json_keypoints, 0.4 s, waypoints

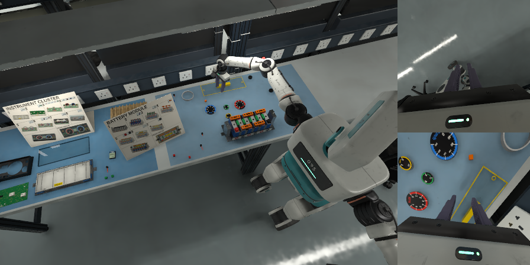R 159 -797 818, 0 -1 -100, 23 -97 1, 48. L 334 343 1064, 0 0 -100, 88 -48 0, 22. Base. Camera 670 103 2004, -17 -46 -87, -92 39 -3
{"right": {"points": [158.3, -795.9, 937.8, 150.7, -763.8, 817.5, 166.3, -830.4, 818.2]}, "left": {"points": [333.7, 343.3, 1184.0, 352.2, 332.6, 1064.0, 314.9, 352.8, 1064.0]}, "base": [0.0, 0.0, 0.000]}

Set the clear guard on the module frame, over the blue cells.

{"right": {"points": [154.2, -796.6, 937.8, 147.3, -764.6, 817.4, 162.9, -831.3, 818.3]}, "left": {"points": [333.4, 342.3, 1184.0, 352.1, 331.8, 1064.0, 314.7, 352.0, 1064.0]}, "base": [22.3, 0.3, -0.024]}
